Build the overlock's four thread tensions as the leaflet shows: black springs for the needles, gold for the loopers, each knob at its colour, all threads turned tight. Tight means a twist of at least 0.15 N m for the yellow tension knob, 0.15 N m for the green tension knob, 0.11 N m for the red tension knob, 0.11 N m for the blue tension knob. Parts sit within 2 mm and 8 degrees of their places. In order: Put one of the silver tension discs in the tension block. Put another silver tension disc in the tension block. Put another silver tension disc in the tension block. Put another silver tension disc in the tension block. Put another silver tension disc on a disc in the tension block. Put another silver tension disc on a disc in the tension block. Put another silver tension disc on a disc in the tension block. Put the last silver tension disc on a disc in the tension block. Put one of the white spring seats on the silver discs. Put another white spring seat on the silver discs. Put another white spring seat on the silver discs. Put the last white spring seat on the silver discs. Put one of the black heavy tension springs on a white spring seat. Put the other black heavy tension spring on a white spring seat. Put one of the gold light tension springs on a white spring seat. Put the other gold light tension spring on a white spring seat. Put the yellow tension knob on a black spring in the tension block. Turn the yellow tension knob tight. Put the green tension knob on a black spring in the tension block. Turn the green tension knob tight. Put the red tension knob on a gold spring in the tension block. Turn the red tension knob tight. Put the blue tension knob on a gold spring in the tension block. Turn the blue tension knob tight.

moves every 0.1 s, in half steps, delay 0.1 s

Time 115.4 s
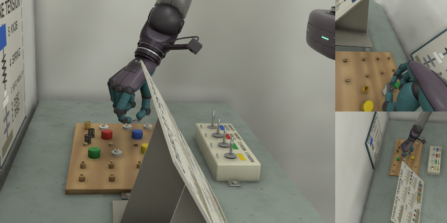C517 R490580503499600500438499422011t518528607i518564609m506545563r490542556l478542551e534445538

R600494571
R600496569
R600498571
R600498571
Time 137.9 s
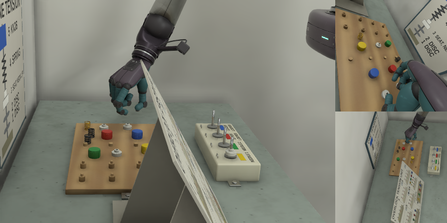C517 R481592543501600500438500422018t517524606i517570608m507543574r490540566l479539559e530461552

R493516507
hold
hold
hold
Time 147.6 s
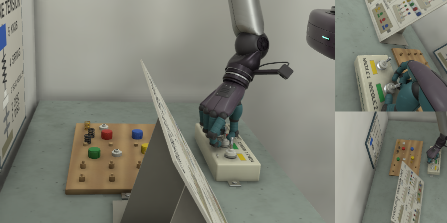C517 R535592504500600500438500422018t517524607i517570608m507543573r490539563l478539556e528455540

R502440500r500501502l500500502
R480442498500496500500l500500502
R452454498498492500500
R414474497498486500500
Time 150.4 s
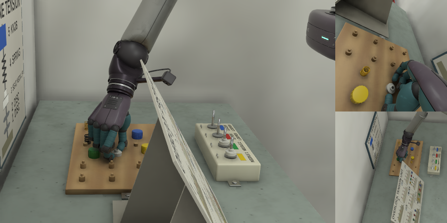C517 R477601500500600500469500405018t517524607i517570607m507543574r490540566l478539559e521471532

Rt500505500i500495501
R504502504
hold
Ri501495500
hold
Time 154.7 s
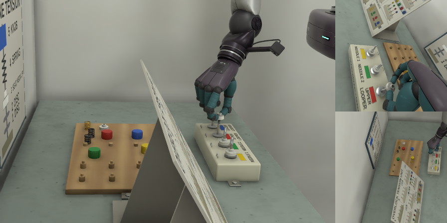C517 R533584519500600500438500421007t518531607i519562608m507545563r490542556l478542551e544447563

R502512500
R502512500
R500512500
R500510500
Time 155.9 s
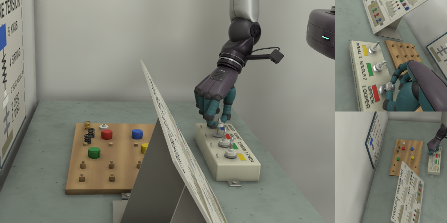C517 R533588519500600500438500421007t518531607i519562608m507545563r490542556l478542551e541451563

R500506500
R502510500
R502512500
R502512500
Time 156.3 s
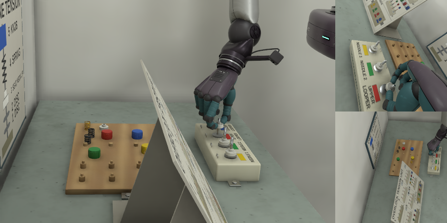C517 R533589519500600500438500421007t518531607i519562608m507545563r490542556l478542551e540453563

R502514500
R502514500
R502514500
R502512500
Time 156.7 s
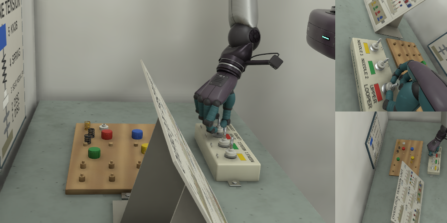C517 R533592519500600500438500421007t518531607i519562608m507545563r490542556l478542551e539455564

hold
hold
hold
hold
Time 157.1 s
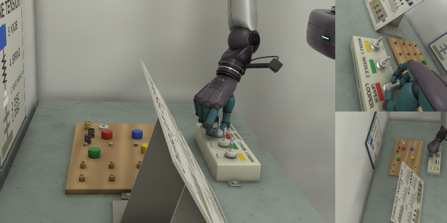C517 R533593519500600500438500421007t518531607i519562608m507545563r490543556l478542551e538456564

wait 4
Rt500506497i501492496r500501500
Rt500502499i500497499
Rt500499500i500501500r500499500
Rt500497501i500503500r500499500
Rt500495500i500505500
Rt499492500i499508500m500499504r500500503l501498502
Rt499495500i498506500m500499506r500499503l501498505
Rt499498500m500500506r500499507l500499504
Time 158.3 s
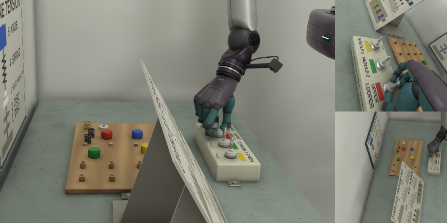C517 R533593519500600500438500421016t518525607i519567608m507545564r490541557l478541551e538457564

R502498498i499500500m499500506l500499503
R502486498m499499505r500500504l500500502
R502472500r500500502
R502454500m500500502r500500502l501500502
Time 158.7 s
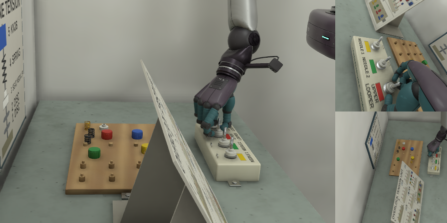C517 R533592519500600500438500421019t517523607i517570608m506544572r490540564l478539556e538456564

R500440500500502500500r500500502
R477444508500512500500l500500502
R450458518500526500500l500500502
R417476529500542500500t500501500
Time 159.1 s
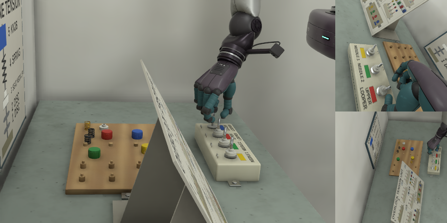C517 R532583519500600500436500423018t517523607i517570608m506544574r490540566l479539558e544446562

R392488537500556500500
R380498540500564500500
R376504541500568500500
R376508543500568500500
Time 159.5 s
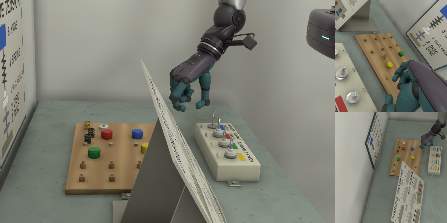C517 R514580525500600500416500446018t517524607i517570608m506544574r490540566l479539560e544443558

R376512543502568500500
R376516543502568502500
R378520542502568502500
R378528542502570502500
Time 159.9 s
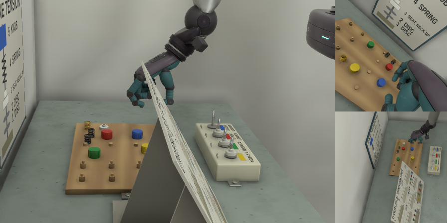C517 R489583533501600499401500490018t517524607i517570608m506544574r490540566l479539560e535447544

R384536542502568500500
R403542534502560500500
R432546522502550500500
R463536511504534502500
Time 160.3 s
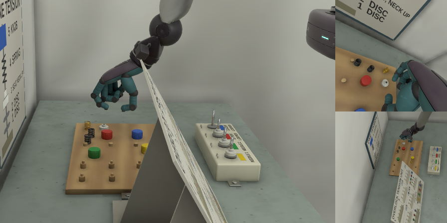C517 R469590540501600499404501529018t517524607i517570608m506544574r490540566l479539560e525457525

R485524507
hold
hold
R502500502500500500500
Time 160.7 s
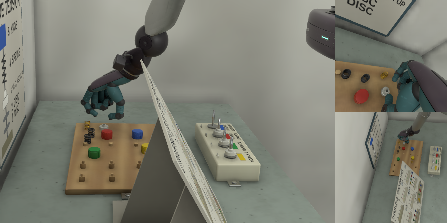C517 R466594541500600500408500540018t517524607i517570608m506544574r490540566l479539560e523461519

R502500500
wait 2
R504510502
R504522502
R504532502
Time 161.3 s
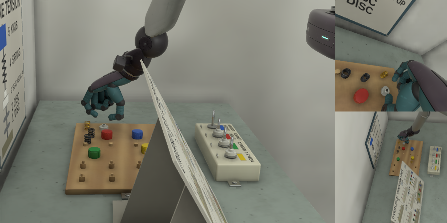C517 R466595541500600500408500540018t517524607i517570608m506544574r490540566l479539560e523462519

R502532502
R502528500
R502518500
R502510500
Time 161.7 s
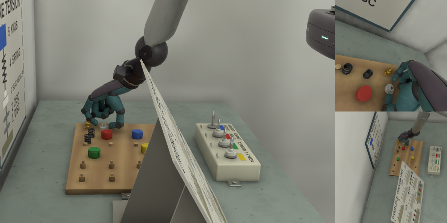C517 R466601541500600500408500540018t517524607i517570608m506544574r490540566l479539560e521467520

hold
hold
Rt500505499i500495500
hold
hold
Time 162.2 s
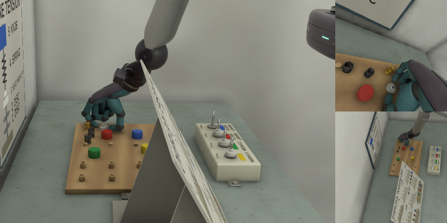C517 R466601541500600500408500540014t517526606i517567607m506544574r490540566l479539560e521467520

R504500502i500496500
Rt500501501i500496501
Rt500502501i500496501
R502500500t500503500i500496500
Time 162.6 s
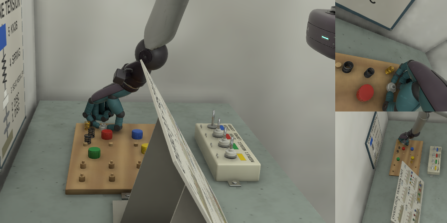C517 R466601541500600500408500540009t517529606i518563607m506544574r490540566l479539560e521467520

Rt500501499i500498499
Rt501504498i501496498m500500497r500500497l500500498
Rt501507496i501493496l501500497
R502496500t501507497m500500497r500500497
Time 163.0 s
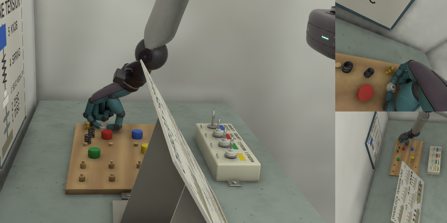C517 R466601541500600500408500540007t517530606i518562607m506544572r490540564l478539558e521467520

R502488500t501508497i502491497m500500497r500500497l501501497
R502476502m500500497r500500497
R500460502m500500497r500500497l500500498
R506448501500496500500m500500497r500500497l500500498
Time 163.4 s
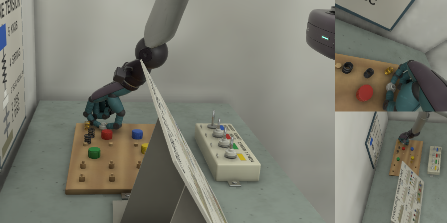C517 R466599541500600500408500540007t518531607i519562608m506544568r490540561l479540555e522464520

R518440498500488500500
R540440497500478500500m500500497r500501497l500501498
R567444494500468500500
R587452491500462500500
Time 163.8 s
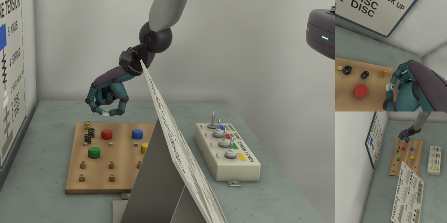C517 R470589541500600500405500532007t518531607i519562608m506544565r490541558l479540552e527453527

R599462489498458500500m500501498r500501499l500501499
R606470487498456500500
R608478485498456500500
R610482485498456500500r499501499
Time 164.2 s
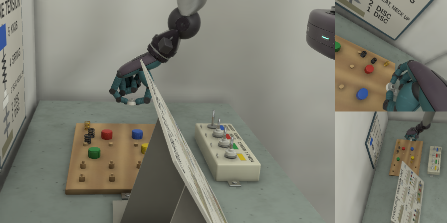C517 R487582539500600501400500507007t518531607i519562608m506545563r490542556l478542551e536444542

R610488485498456500500
R612490486498458500500
R612494486500458500500
R612496486500458498500
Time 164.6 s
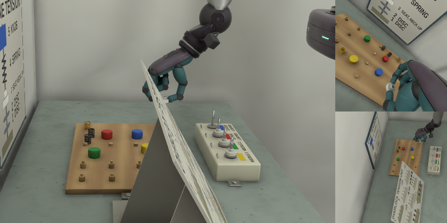C517 R504580537499600500401500483007t518531607i519562608m506545563r490542556l478542551e541442551

R612500486498456498500
R604504487498458500500
R585508489498464500500
R561512493498474500500
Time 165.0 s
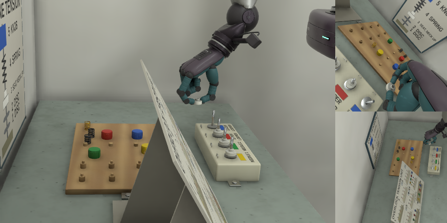C517 R526580534499600500411500455007t518531607i519562608m506545563r490542556l478542551e548442562

R534512497
R514508499500494498500
hold
R502502500
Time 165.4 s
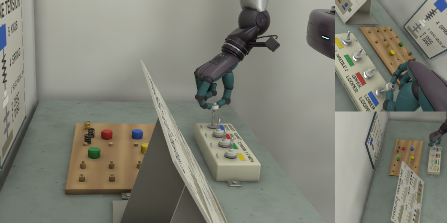C517 R532582534500600500415500448007t518531607i519562608m506545563r490542556l478542551e548444564

hold
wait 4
R502500502
R502504502
R502506500
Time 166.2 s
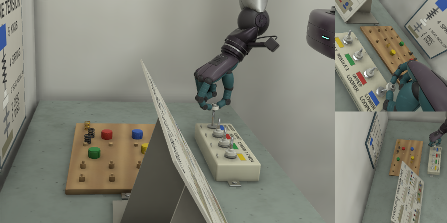C517 R532582534500600500415500447007t518531607i519562608m506545563r490542556l478542551e547444564

R502506500
R502506500500500502500
R502508500
R502512500
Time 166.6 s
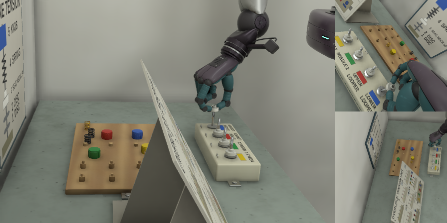C517 R532583534500600500415500448007t518531607i519562608m506545563r490542556l478542551e547445565

R502514500
R502514500
R502512500
R500510498
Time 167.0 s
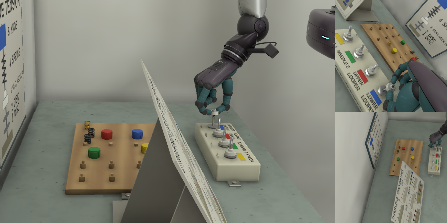C517 R532586534500600500415500447007t518531607i519562608m506545563r490542556l478542551e545449566

R502506498
R502504498
R504502500
hold
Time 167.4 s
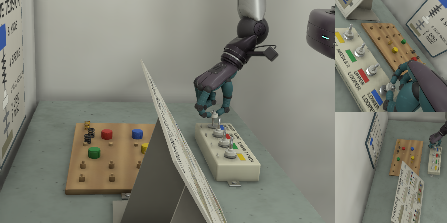C517 R532587534500600500415500448007t518531607i519562608m506545563r490542556l478542551e544450566

hold
R502500502
R500500500
hold
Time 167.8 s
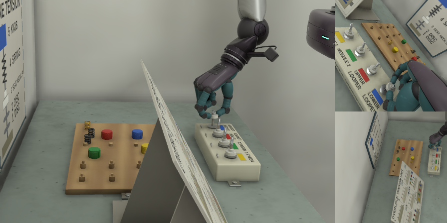C517 R532588534500600500415500447007t518531607i519562608m506545563r490542556l478542551e544450566

R500504498
R502508500
R502512500
R502514500
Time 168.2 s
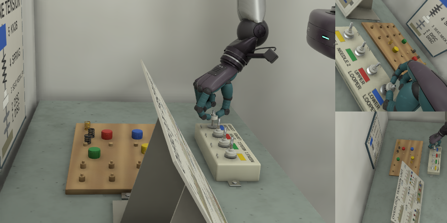C517 R532589534500600500415500447007t518531607i519562608m506545563r490542556l478542551e543452566

R502514500
R502514500
R502514500
R502512500
